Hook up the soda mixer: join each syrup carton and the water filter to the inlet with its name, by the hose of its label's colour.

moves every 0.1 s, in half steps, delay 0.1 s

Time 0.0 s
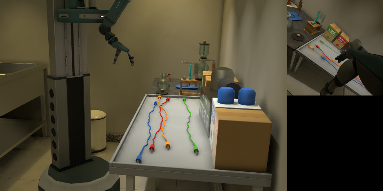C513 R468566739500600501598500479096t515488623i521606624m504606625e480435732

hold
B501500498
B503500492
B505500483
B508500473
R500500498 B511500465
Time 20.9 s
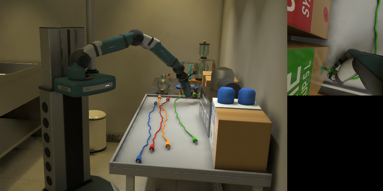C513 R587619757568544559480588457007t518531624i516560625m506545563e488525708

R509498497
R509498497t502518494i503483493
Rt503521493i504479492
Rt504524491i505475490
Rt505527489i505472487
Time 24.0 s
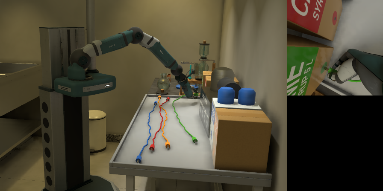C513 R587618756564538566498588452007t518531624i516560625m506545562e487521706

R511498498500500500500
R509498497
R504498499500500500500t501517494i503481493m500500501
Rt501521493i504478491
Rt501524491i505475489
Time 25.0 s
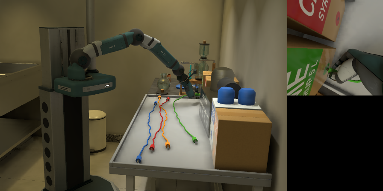C513 R591618755564539566499587451005t517532624i515561625m507545563e489525706

R514496498
R512498500
R506498501
R500500502
hold
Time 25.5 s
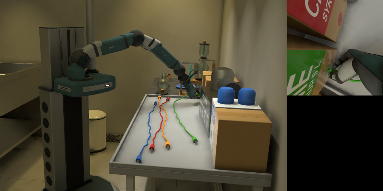C513 R591618755564539566499587450005t517533624i515561625m507545563e489525706

hold
Rt502525490i505473488
Rt501509497i502490497
Rt500499500i500501500
Rt500497500i500503500
Rt500495500i500504500
Rt499494500i500505499m500498503
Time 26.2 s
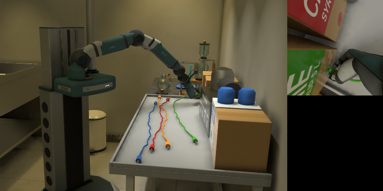C513 R591618755564538566499587451009t517530624i515563626m507545563e489525706

Rt499496500i500505499m500499503
Ri500502500m500499509
R496500499502502500500t499500500m500499507
R483500503508508499500m500500506
R470502507512512498500
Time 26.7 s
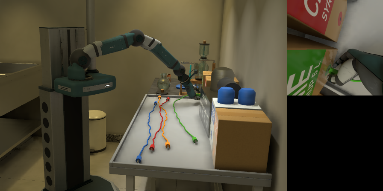C513 R591618755564538566499587451015t516525624i516568625m507543571e489524706

R464504508514514500500m500500502
R468502507514514500500m500500502
R481500505510508500500
hold
hold
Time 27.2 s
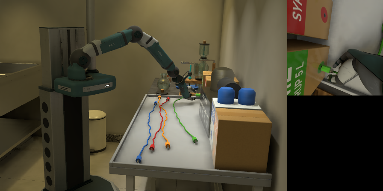C513 R584618757572530563495592462015t516526624i516568626m507543574e486519707

hold
Rt500504500i500495500
hold
Rt500504500i500495500
Rt499503500i500494500
Rt499503500i500494500
